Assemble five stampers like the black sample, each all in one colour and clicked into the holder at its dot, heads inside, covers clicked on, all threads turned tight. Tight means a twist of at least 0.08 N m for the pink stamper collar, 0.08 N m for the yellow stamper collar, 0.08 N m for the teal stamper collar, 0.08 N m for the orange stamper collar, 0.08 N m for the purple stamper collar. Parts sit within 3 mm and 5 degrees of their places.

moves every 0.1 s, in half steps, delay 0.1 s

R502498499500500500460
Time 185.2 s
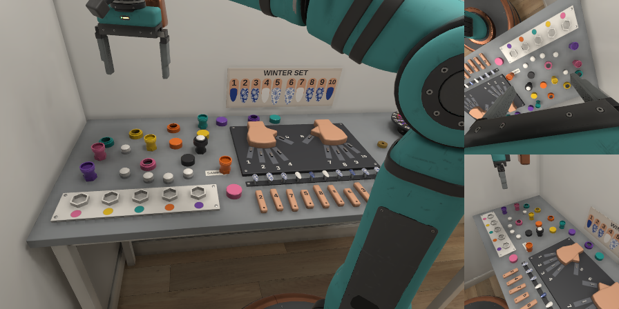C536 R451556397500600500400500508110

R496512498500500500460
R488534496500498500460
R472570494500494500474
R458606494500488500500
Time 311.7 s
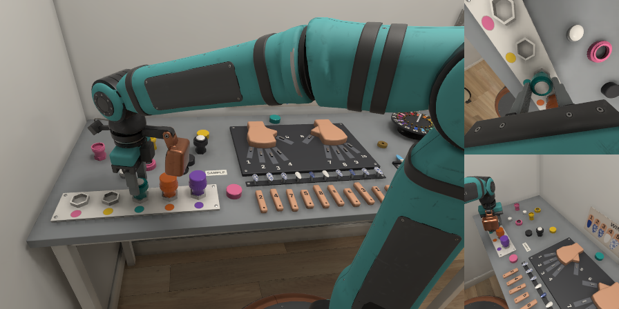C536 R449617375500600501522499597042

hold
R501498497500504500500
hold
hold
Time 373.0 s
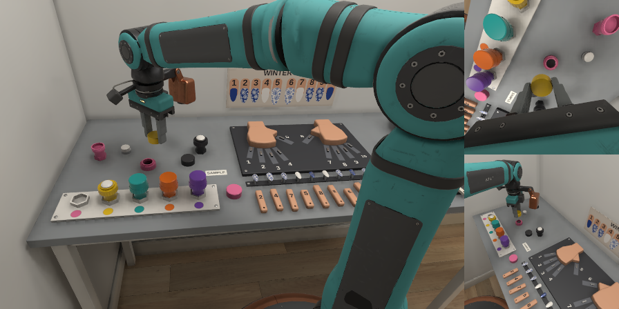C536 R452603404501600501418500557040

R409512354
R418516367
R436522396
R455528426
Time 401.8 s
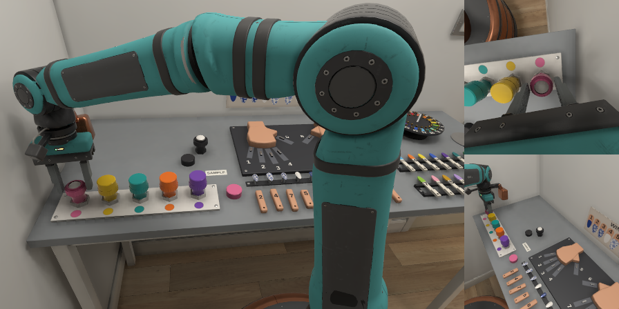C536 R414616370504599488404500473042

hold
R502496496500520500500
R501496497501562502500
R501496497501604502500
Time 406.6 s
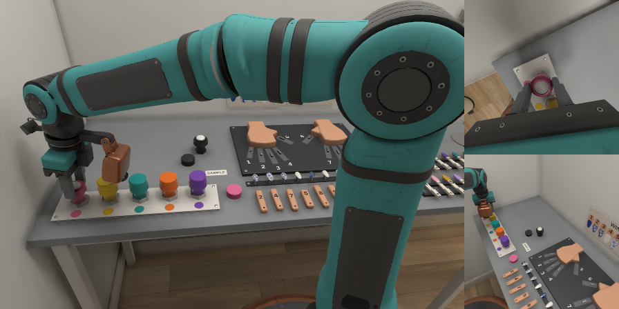C536 R414617370488599501508500600042

R503498498500504500500
hold
hold
hold
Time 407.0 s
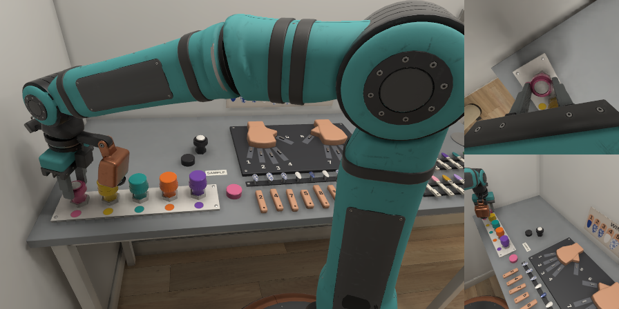C536 R414617370488599502515500599042

R502498496500500500510
R502498496500500500508
hold
R502496499
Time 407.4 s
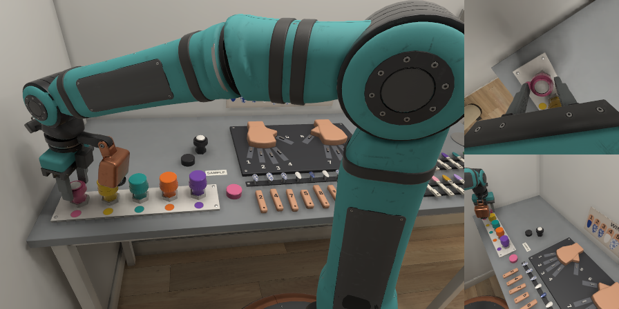C536 R414617370488599502515500599050

R502496499500478500500
R502496499500438500500
R502498499500400500500
R501498497500374500500
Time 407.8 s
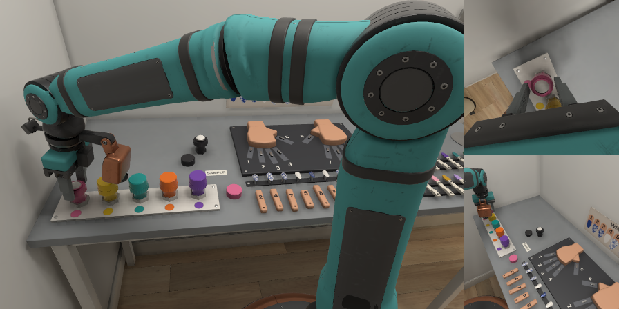C536 R414616370488599500499500600050

R501498497500364500500
R501496497500358500500
R502496496500354500500
R503496498500350500500
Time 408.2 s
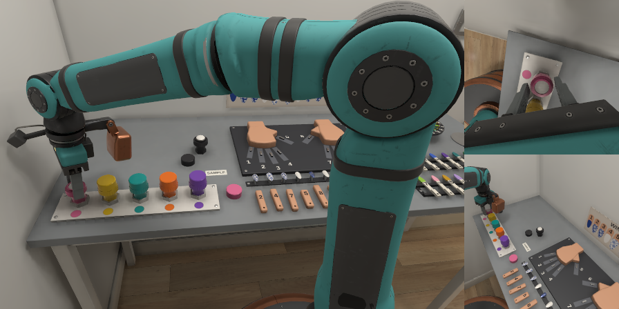C536 R414616370491599492433500574050

R502498499500346500500
R502498499500368500500
R502498499500412500500
R503496498500456500488
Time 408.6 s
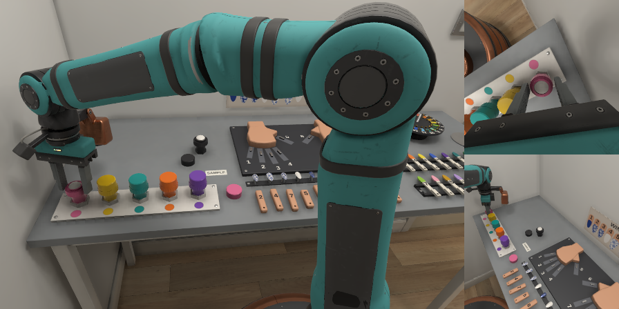C536 R414616370500599488400500507050

R503496498
hold
hold
R501498497500526500500
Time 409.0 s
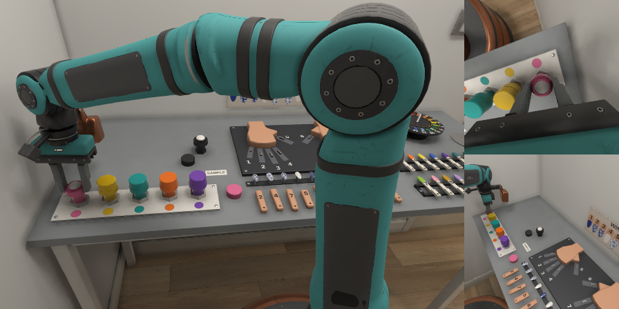C536 R414616370501599488400500495042

R501498497500570500500
R501498497501612502500
R502498499501636502500
R502498499500646500500
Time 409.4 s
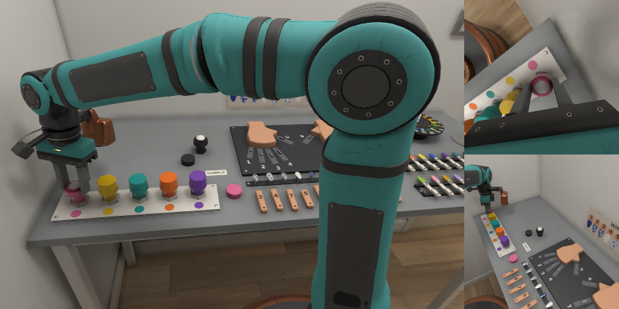C536 R414616370495599490408500540042

R502498499500646500500
R502498499500646500500
R502498499498642501500
R502498499498640501500
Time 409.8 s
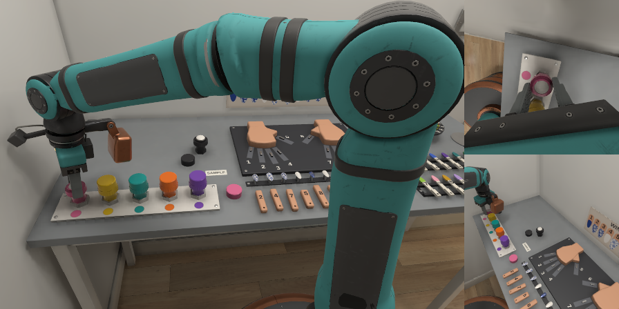C536 R414617370489599496463499593042

R502498499498618501500
R502498499500578500500
R503498498500540500510
R503498498500514500509
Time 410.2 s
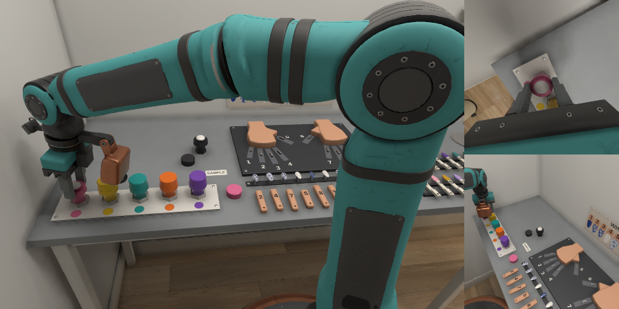C536 R414617370488599502513499599050

hold
R501496497
R501496497500478500500
R501498497500440500500
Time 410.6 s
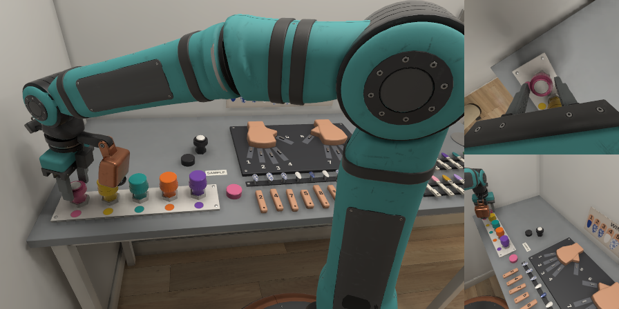C536 R414617370488599502513499599051

R501498497500402500500
R501498497500376500500
R501496497500362500500
R502496496500356500500
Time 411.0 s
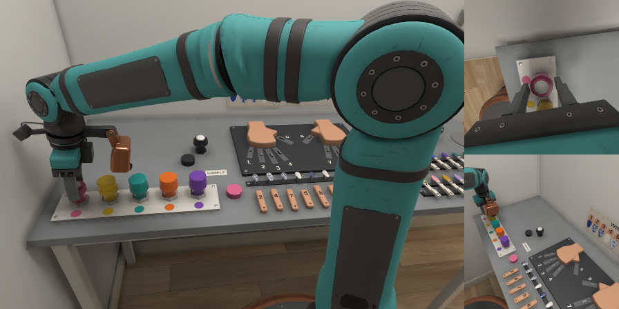C536 R414617370489599495457500590051

R503496498500352500500
R503498498500350500500
R502498499500348500500
R502498499498370501500
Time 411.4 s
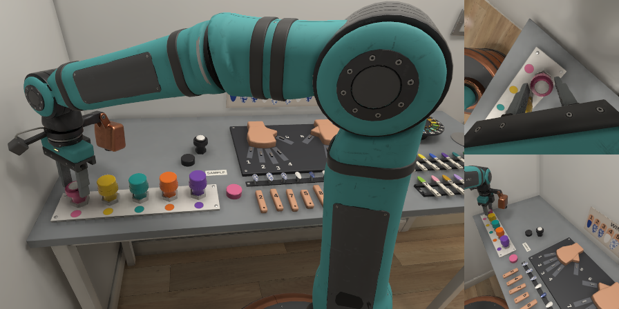C536 R414617370495599490409500542051

R502496499498412501500
R502496499500456500487
hold
hold
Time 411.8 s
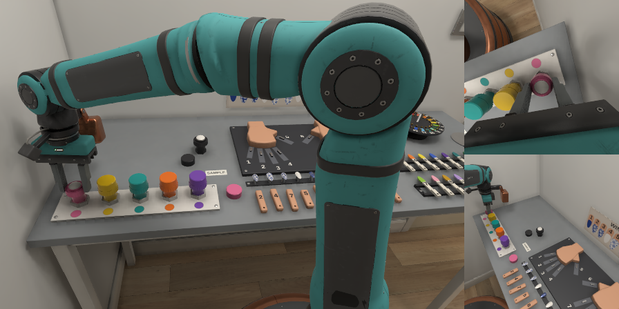C536 R414617370501599488400500496042

hold
R502498496500524500500
R502498496500570500500
R501498497500612500500
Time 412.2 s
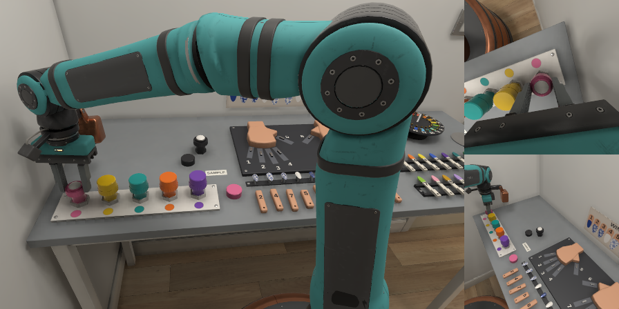C536 R414617370499599488400500506042

R501498497500638500500
R502498499500646500500
R502498499500648500500
R502498499498646501500
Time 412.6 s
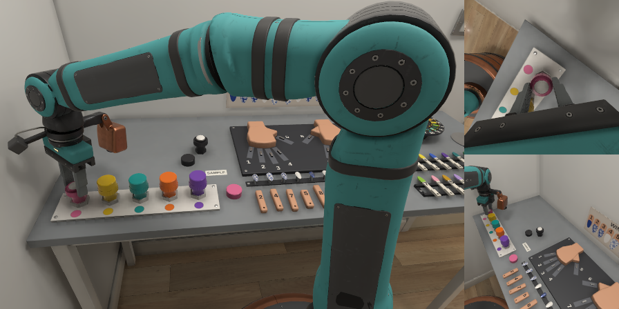C536 R414617370491599492431499572042

R502498499498642501500
R502498499498640501500
R502498499500616500500
R501498497500578500500
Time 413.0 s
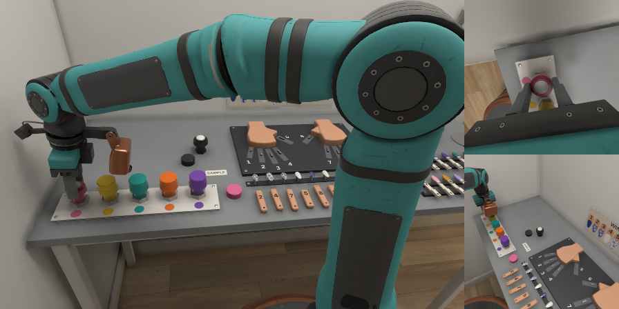C536 R414617370488599500497499600042

R501498497500540500510
R501498497498516501509
hold
hold
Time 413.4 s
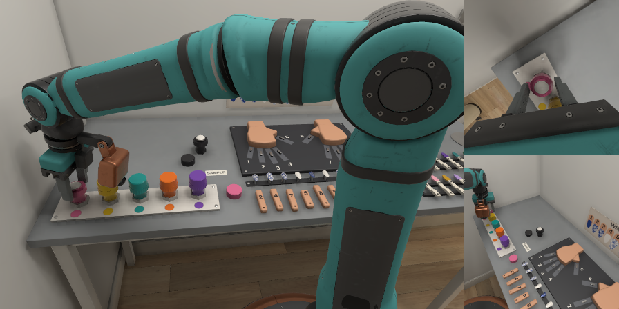C536 R414617370488599502515500599051

R503498498500478500500
R503498498500438500500
R502498499500400500500
R502496499500374500500
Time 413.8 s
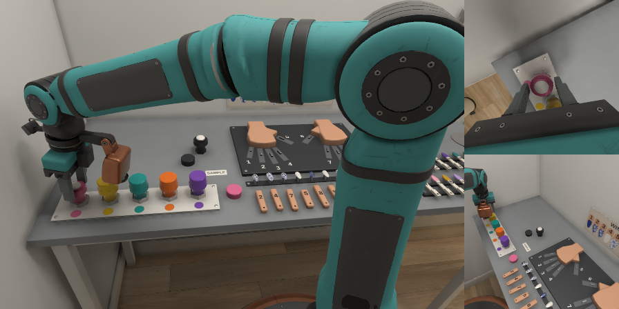C536 R414617370488599499491500600051

R501496497500364500500
R502496496500356500500
R502498496500354500500
R503498498500350500500
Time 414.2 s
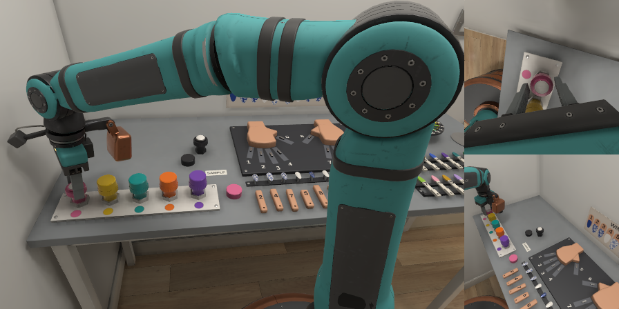C536 R414617370492599491426500567051

R502498499500346500500
R502496499498370501500
R502496499498412501500
R502496499498456501487
